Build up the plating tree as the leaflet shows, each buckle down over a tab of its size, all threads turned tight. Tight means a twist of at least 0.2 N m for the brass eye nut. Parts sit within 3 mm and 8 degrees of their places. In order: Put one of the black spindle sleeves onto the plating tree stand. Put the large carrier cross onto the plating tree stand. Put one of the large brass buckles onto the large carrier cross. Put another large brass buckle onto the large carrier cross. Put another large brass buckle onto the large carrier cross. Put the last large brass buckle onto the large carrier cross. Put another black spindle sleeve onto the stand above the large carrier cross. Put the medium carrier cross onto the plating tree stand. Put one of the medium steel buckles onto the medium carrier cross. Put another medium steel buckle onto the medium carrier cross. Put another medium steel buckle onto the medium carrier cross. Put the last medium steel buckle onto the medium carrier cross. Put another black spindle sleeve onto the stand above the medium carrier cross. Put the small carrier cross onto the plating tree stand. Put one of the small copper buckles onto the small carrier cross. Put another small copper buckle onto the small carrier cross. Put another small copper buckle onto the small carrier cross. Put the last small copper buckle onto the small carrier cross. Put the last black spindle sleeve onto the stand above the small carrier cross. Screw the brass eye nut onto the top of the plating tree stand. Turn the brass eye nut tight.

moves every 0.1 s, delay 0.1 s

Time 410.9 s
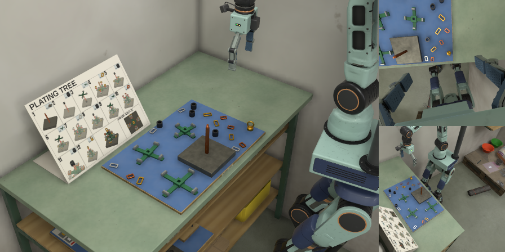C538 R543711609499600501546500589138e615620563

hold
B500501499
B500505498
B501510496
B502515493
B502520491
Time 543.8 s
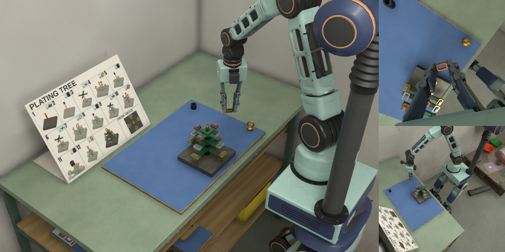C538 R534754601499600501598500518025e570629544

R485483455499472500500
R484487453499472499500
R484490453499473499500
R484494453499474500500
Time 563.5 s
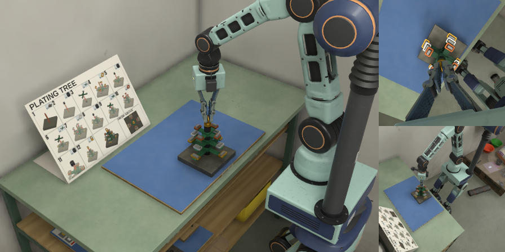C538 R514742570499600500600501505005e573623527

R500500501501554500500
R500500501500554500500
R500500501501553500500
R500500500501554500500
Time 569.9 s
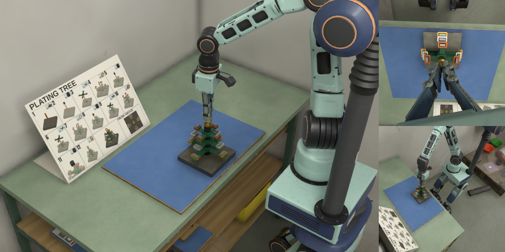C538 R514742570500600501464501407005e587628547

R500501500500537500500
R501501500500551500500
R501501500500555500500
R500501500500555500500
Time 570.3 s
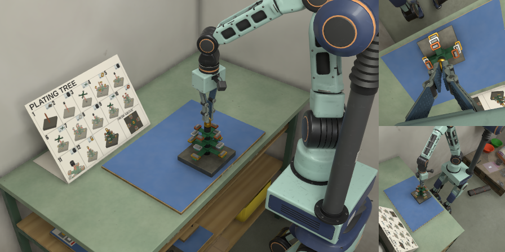C538 R514742570499600501419500441005e585627545

R500501500500556500500
R500501500500556500500
R500501500500556500500
R500501500500556500500
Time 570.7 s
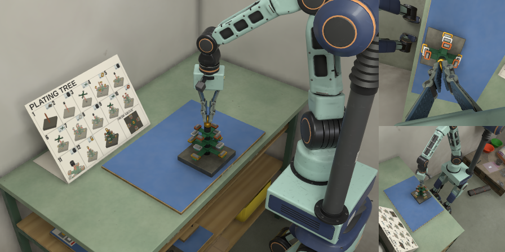C538 R514742570499600501400499510005e581625539

R500501500500556500500
R500501500500556500500
R499501500500555500500
R499501500500555500500
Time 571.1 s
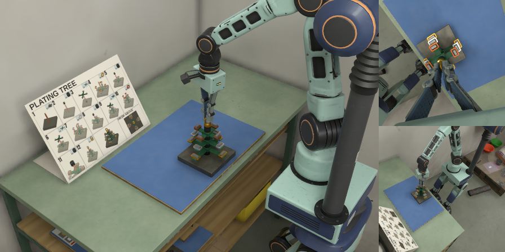C538 R514742570499600501450499586005e578624535

R499501500500556500500
R499501500500556500500
R499500500500556500500
R499500500500555500500
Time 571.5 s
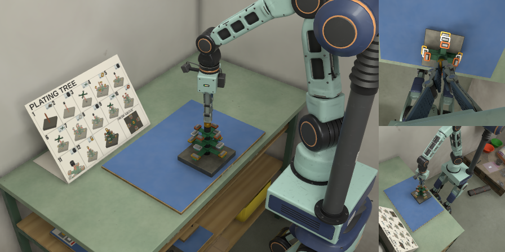C538 R514742570499600501521499598005e576623532

R499500500500555500500
R499500501500555500500
R500500501500555500500
R500500501500556500500
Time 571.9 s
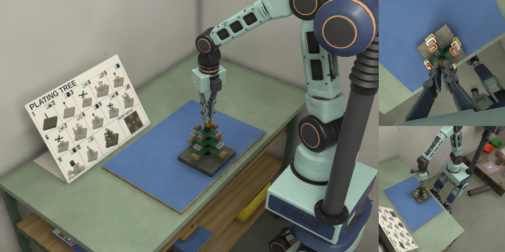C538 R514742570499600501591500541005e575623530

R500500501500555500500e500500499
R500500501500556500500
R500500501500556500500
R500500501500556500500
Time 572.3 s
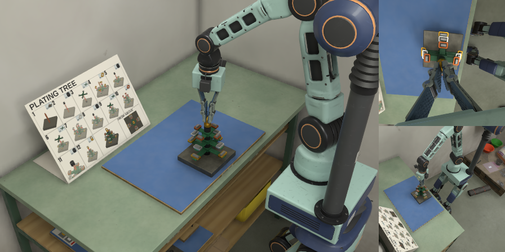C538 R514742570499600501592501460005e574623529

R500500501500556500500
R500500501500556500500
R500500501500556500500
R500500500500555500500
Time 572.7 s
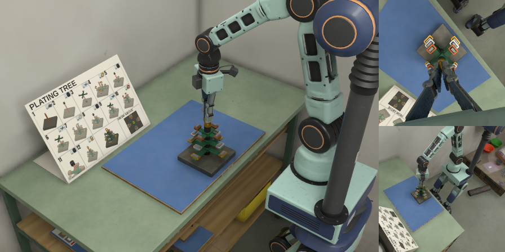C538 R513742570499600500532501405005e573623527

R501500500500556500500
R501500500500541500500
R501500500500519500500
hold
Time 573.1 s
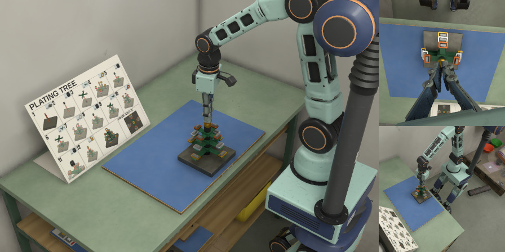C538 R513742570499600501465500406005e572623526

hold
R500500500500499500533
hold
hold
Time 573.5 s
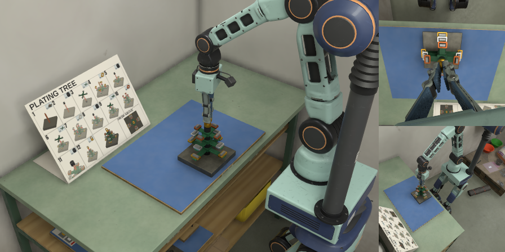C538 R514742570499600500464500407011e572623526

hold
hold
hold
hold
R500500500500486500500
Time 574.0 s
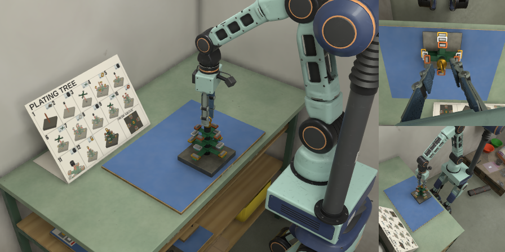C538 R513742570499600500465500406039e572623526

R500500500500463500500
R501500500500449500500
R500500500500445500500
R500500500500445500500
